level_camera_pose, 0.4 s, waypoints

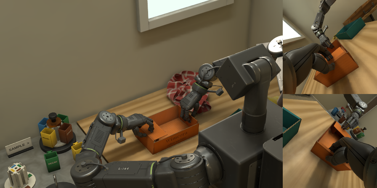R 133 1142 1463, 0 100 0, -85 0 -52, 0, tips 12 34 103, 18 47 105, 4 48 104, -8 37 47, -18 35 42. L -41 1119 1360, 38 89 23, -76 45 -47, 15, tips 14 -30 101, 19 -58 104, 5 -57 103, -8 -33 53, -18 -33 48. Base. Camera 1186, -3 57 82, 100 5 0
R533785616500600500415500448000t500500500i500500500m500500500r500500500l500500500 L490780590538589523424545453015t500500500i500500500m500500500r500500500l500500500 B500500500

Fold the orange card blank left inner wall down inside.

R533786616500600500414500449000t503524488i498487494m501491495 L490783591515599509416517448030t499509503i501497502m500495503r500500502l500500502
